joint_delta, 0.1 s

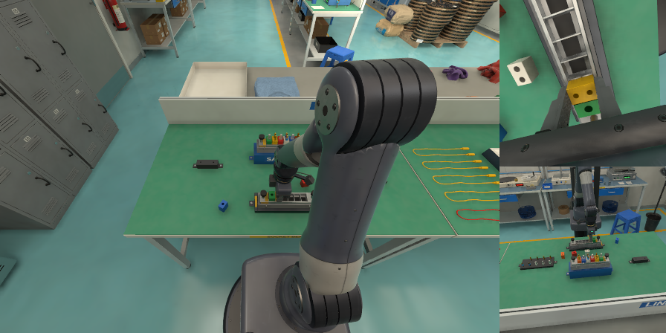R joints -7 29 114 0 37 97, 384 41 74, 0 0 -100, -100 1 0, 33. Torso joints 494. Base. Head 0 52. Camera 15 153 714, 62 0 -78, 0 -100 0

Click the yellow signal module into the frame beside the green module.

R500522504503476497467 T499 B500500500
